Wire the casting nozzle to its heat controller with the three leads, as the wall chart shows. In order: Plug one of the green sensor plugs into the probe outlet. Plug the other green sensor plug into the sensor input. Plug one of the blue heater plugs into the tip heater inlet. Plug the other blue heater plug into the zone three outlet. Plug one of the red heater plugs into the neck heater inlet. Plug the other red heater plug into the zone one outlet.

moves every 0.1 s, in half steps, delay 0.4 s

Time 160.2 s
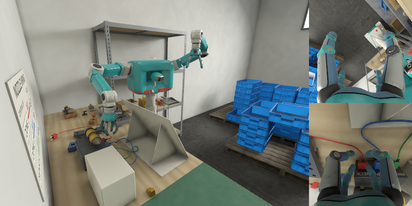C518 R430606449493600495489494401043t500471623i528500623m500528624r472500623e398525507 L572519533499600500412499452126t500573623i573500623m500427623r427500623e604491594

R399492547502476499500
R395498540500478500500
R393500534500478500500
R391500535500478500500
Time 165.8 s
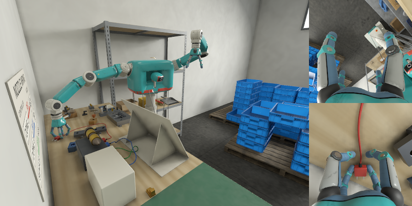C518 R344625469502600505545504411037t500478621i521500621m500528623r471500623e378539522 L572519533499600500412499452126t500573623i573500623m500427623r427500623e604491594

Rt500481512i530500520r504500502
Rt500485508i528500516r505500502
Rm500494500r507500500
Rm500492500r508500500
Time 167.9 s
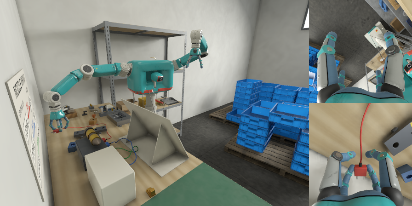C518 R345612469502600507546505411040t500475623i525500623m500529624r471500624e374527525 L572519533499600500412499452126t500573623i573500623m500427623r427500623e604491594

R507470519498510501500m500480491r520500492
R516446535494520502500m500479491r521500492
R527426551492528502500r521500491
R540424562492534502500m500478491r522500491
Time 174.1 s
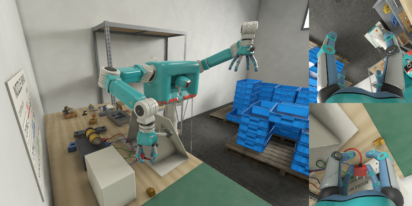C518 R490600379500600500427500431039t500475623i525500623m500528624r472500624e443525431 L626519471499600500418499442126t500573623i573500623m500427623r427500623e651491535

hold
R501504496500484500500
R502516485500458500500
R505526480500440500500
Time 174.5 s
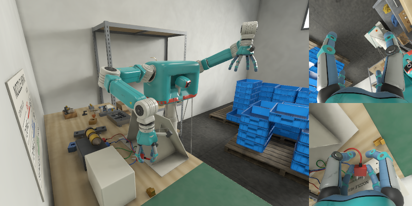C518 R490600379500600500427500431039t500475623i525500623m500528624r472500624e443525431 L626519471499600500418499442126t500573623i573500623m500427623r427500623e651491536

R504528478500436500500
R504528478500440500500
R503532481500442500500
R503540487500458500500
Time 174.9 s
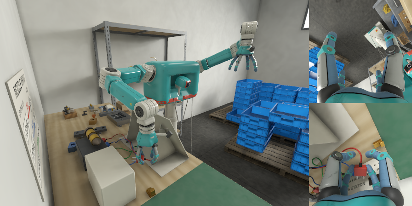C518 R491602378500600500438500422039t500475623i525500623m500528624r472500624e445526430 L626519471499600500418499442126t500573623i573500623m500427623r427500623e651491536

R500548494498480501500
R500536500
R499514502500500500500
hold
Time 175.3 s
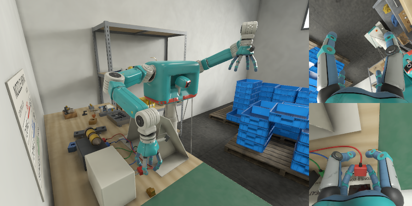C518 R492609373500600500478500402039t500475623i525500623m500528624r472500624e450532428 L626519471499600500418499442126t500573623i573500623m500427623r427500623e651491536

hold
hold
hold
hold
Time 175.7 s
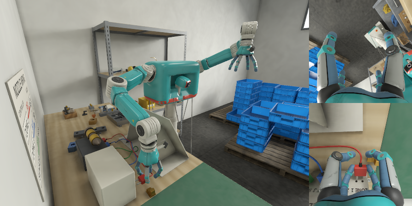C518 R492617372500600500487500401039t500475623i525500623m500528624r472500624e452537427 L626519471499600500418499442126t500573623i573500623m500427623r427500623e651491536

R500496500
hold
hold
R498496501
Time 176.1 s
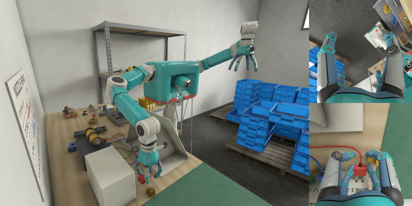C518 R492616372500600500487500401039t500475623i525500623m500528624r472500624e452537427 L626519471499600500418499442126t500573623i573500623m500427623r427500623e651491536

R493496498500498500500
R486496496498496499500
R486496496
R488496495500500500500
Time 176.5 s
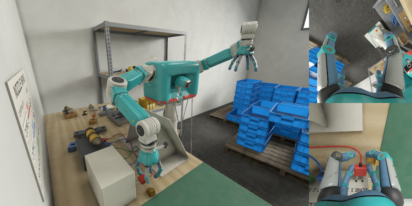C518 R492616372500600500486500401039t500475623i525500623m500528624r472500624e452537427 L626519471499600500418499442126t500573623i573500623m500427623r427500623e651491536

R490494493
R490494493
hold
R490494494
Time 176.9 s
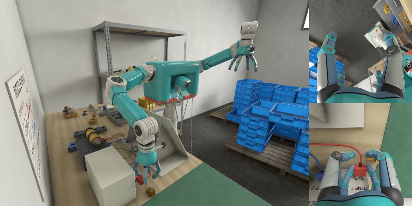C518 R490616371501600499488499401039t500475623i525500623m500528624r472500624e451537428 L626519471499600500418499442126t500573623i573500623m500427623r427500623e651491536

hold
hold
hold
R492496494495500505500t500501500i499500500m500480492r520500492
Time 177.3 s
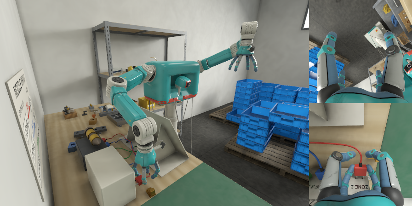C518 R489616371501600501488501401039t500475623i525500623m500528624r472500624e452537428 L626519472499600500418499442126t500573623i573500623m500427623r427500623e651491536

R485498490490498509500t500507498i490500497m500483494r517500494
R477498486489498511500t500515493i479500490m500475489r525500489
R473500485491500511500t500521489i471500483m500465481r534500481
R473500485489500513500t500514492i480500488m500467483r532500483e503488497
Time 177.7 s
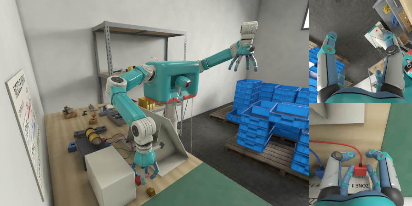C518 R488616370500600500487500401039t500475623i525500623m500528624r472500624e451537428 L626519472499600500418499442126t500573623i573500623m500427623r427500623e651491536

R468498482489500513500t500488506i515500508m500494500r505500500e501490498
R468498482i519500510m500492499r506500499
R478498488i520500509m500491499r507500499
R483500490497502503500i521500508m500488497r509500498
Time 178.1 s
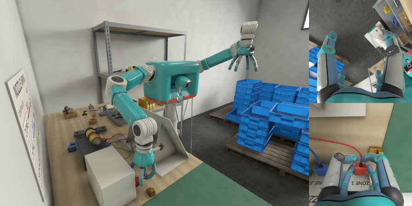C518 R486616369494600495488495401026t500489617i508500616m500528624r472500624e451536428 L626519472499600500418499442126t500573623i573500623m500427623r427500623e651491536

Ri523500509m500487497r509500498
Ri525500509m500485496r510500497
R487500491i528500510m500484496r511500497
R496500495i530500510m500482495
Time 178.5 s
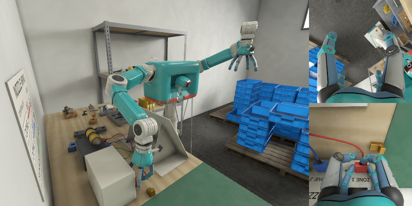C518 R484616368489599491489490401038t500479623i508500617m500530625r473500624e451535427 L626519472499600500418499442126t500573623i573500623m500427623r427500623e651491536

R504500499i532500509m500481494r512500496
R506502498i534500509m500480493
Ri500500499m500479492r515500495
Ri486500497m500479491r516500494
Ri483500497m500478491r517500494
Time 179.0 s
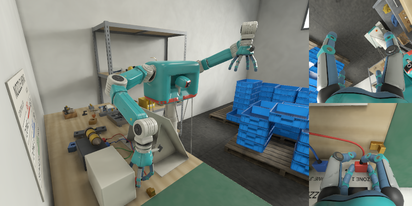C518 R484616367489599491489490401039t500477623i511500618m500530626r473500625e451535427 L626519472499600500418499442126t500573623i573500623m500427623r427500623e651491536

R502498499t500495500i494500498m500482492r513500494
Rt500487500i508500499m500491493r504500495
R502496499t500479500i519500499m500501495r494500496
Rt500477500i523500500m500510497r485500498
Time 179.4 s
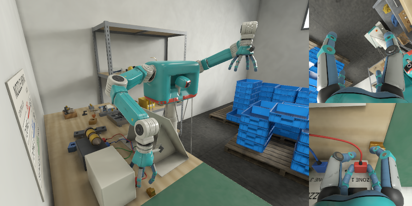C518 R484616367488599490488489401038t500477623i534500626m500529625r472500625e452535427 L626519472499600500418499442126t500573623i573500623m500427623r427500623e651491536

Rt500500499i501500499m500497496r500500498
R501494502t500499499i502500499m500507500r493500499
R499496504t500503499i496500499m500504502r498500500
R504496505t500502500i498500500m500507503r497500502
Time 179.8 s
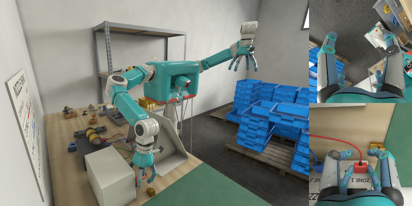C518 R484617367488599491488489401050t500466624i533500624m500529622r469500622e452535427 L626519471499600500418499442126t500573623i573500623m500427623r427500623e651491536

R506498507r498500502
R507498509m500502501
R506498507r500500501
hold
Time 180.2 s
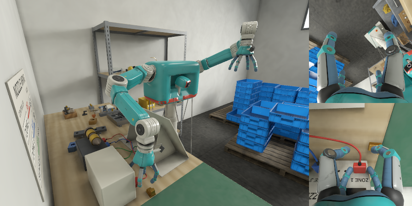C518 R485616367488599490488489401062t500459623i541500623m500534621r463500621e452535427 L626519471499600500418499442126t500573623i573500623m500427623r427500623e651491535

R501498504
hold
hold
hold
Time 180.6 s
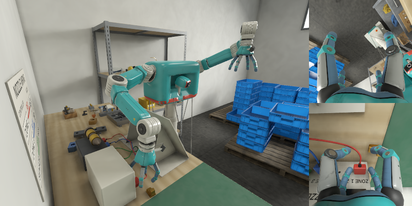C518 R486616368488599490488489401063t500462623i539500623m500538623r461500623e452535427 L626519471499600500418499442126t500573623i573500623m500427623r427500623e651491536

hold
R503470503
R508444506501500498500
R509434510509502487500
R503432512517504479500t500498500i501500500m500501500r499500500
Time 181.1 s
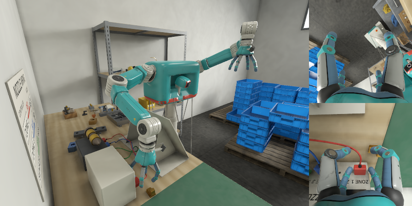C518 R487616369488599490488489401063t500462623i538500623m500538623r461500623e452535427 L626519471499600500418499442126t500573623i573500623m500427623r427500623e651491536

R491418507516502483500
R479402506508502492500
R475392515i501500500
R476388525
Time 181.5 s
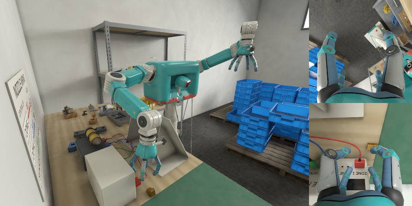C518 R488607370491599493487492401063t500462623i538500623m500538623r461500623e450531428 L626519471499600500418499442126t500573623i573500623m500427623r427500623e651491536

R479390537e461442532
R481396545
R485398552
R491404557502500499500
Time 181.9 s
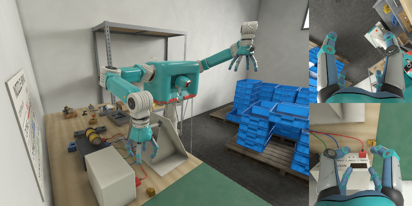C518 R485588372500600500485500401065t500460623i539500623m500539623r461500623e444522431 L626519471499600500418499442126t500573623i573500623m500427623r427500623e651491535

R499416571504496501500
R510430587505494503500
R522452600508494506500
R529470604510492506500
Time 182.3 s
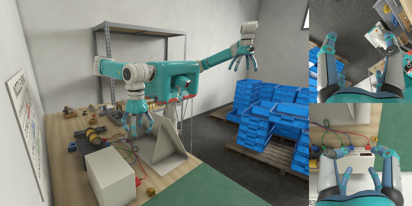C518 R481566380499600500485499401065t500460623i539500623m500539623r461500623e436511438 L626519471499600500418499442126t500573623i573500623m500427623r427500623e651491535

R532484607510490507500
R534492607510490507500
R539514601510492506500
R543536594507494504500
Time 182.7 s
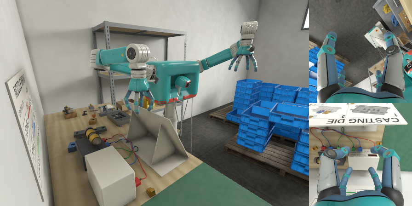C518 R483551398497600503489502401065t500460623i539500623m500539623r461500623e430505444 L626519472499600500418499442126t500573623i573500623m500427623r427500623e651491535

R542560582507494504500
R540574570507496504500
R541582563507496504500e535530461
R539582560507496504500e543530459
